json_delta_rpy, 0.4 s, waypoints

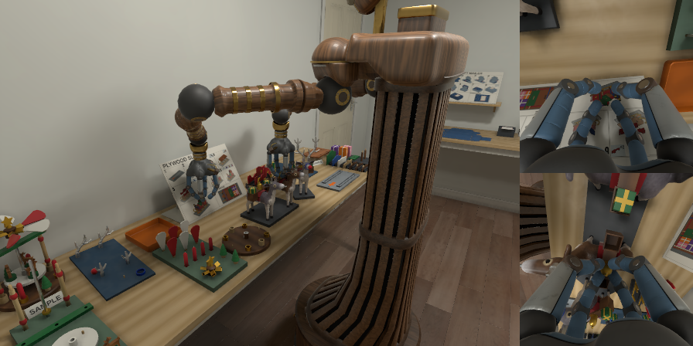R 409 71 177, 0 0 -100, 84 -54 0, 17, tips 0 -18 179, 18 0 179, 1 18 179, -18 0 179. L 628 374 112, -1 0 -100, -65 76 0, 34, tips 0 27 178, 27 0 179, 0 -26 178, -26 0 179. Base. Camera -379 1232 711, 58 -73 -35, -79 -61 -2

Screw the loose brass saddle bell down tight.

{"right": {"position": {"x": 0.1, "y": -0.3, "z": 0.5}, "rotation": {"roll": 0.0, "pitch": -0.2, "yaw": -19.7}, "grip": 0.04, "thumb": {"thumb_x": 0.0, "thumb_y": 2.0, "thumb_z": -1.0}, "index": {"index_x": -2.9, "index_y": -0.1, "index_z": -1.0}, "middle": {"middle_x": -0.9, "middle_y": -3.0, "middle_z": -1.0}, "ring": {"ring_x": 3.1, "ring_y": 0.0, "ring_z": -1.0}}, "left": {"position": {"x": -0.1, "y": -0.1, "z": -0.1}, "rotation": {"roll": 0.2, "pitch": 0.0, "yaw": -0.2}, "thumb": {"thumb_x": 0.0, "thumb_y": -0.5, "thumb_z": 0.7}, "index": {"index_x": 0.8, "index_y": 0.0, "index_z": -0.4}, "middle": {"middle_x": -0.2, "middle_y": -0.7, "middle_z": 0.2}, "ring": {"ring_x": -0.1, "ring_y": 0.0, "ring_z": 0.2}}, "base": {"forward": 0.0, "left": 0.6, "turn_left": 0.0}}
